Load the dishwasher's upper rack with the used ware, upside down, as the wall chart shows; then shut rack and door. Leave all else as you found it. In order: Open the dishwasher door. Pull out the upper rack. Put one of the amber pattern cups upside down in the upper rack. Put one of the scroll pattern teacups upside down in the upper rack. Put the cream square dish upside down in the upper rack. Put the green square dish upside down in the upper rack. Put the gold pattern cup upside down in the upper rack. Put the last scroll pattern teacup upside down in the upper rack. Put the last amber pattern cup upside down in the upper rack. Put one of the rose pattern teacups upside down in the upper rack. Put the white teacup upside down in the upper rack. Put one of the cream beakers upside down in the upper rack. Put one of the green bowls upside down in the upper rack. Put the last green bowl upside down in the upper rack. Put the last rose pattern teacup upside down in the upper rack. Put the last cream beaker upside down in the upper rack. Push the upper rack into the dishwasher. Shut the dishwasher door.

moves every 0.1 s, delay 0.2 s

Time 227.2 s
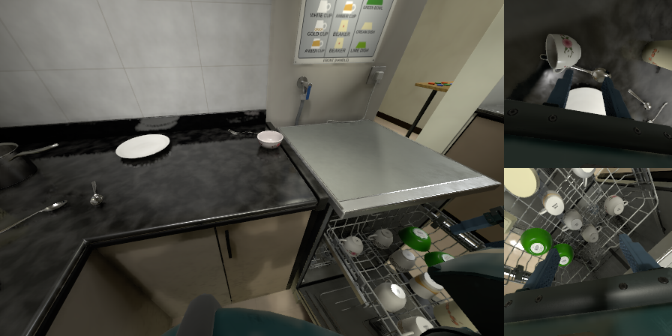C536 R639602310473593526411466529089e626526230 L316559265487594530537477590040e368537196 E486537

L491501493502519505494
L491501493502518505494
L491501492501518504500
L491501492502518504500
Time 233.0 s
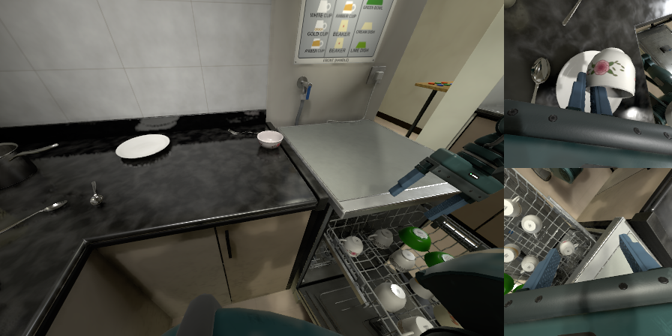C537 R587575318452588497418456538089e628526248 L350556279541584534588473461009e366538203 E486537

R454476507491499507500 L553490522501508488500
R454476507491499507500 L553490523502507488500
R454477507490499508500 L553490523502507489500
R454477506490499508500 L554490522501508489500
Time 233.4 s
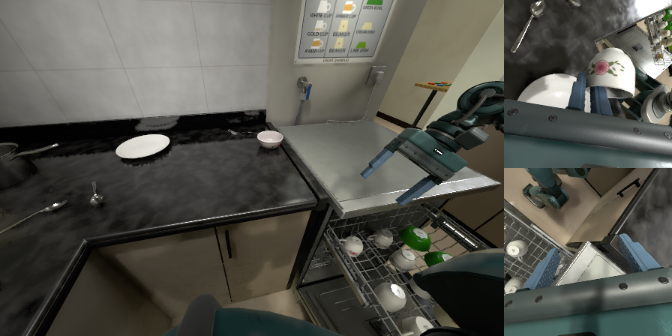C537 R567565321443581484422454543089e628536264 L373551288557577530578460452009e364540208 E486537

R453477507491499507500e482526547 L553491522501508488500e497502522
R453476507491499507500e479519544 L553491522501507488500e497502522
R453477506491499507500 L552491521502507489500e498503524
R453477506491499508500 L553491521502507489500e499505528
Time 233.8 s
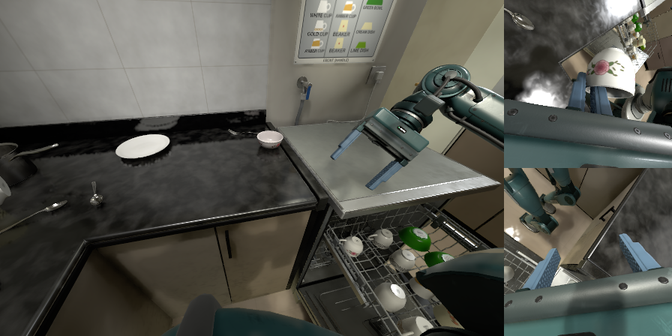C537 R547555324436571473426452548089e620548284 L396548297571566524565450443009e363542217 E486537

R453477506491499508500 L553491521501507489500e501505532
R454477505491499507500 L552492521501507489500e502505532
R453477505491499507500 L552492521501507489500
R453478505491499508500 L552493521501507489500
